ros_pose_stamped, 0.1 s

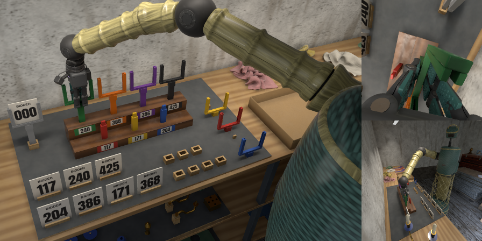R 1002 -165 206, 0 0 -100, 86 -51 0, 17. Base. Camera 152 632 1121, 35 -67 -66, -85 -52 8
pose: {position: {x: 1.0018, y: -0.1650, z: 0.2065}, orientation: {x: 0.870, y: 0.493, z: 0.002, w: 0.001}}
gripper: {position: 0.0175}
base: {forward: 0.0000, left: 0.0000, turn_left: 0.000}

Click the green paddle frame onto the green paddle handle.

pose: {position: {x: 1.0010, y: -0.1643, z: 0.2041}, orientation: {x: 0.870, y: 0.493, z: 0.001, w: -0.001}}
gripper: {position: 0.0000}
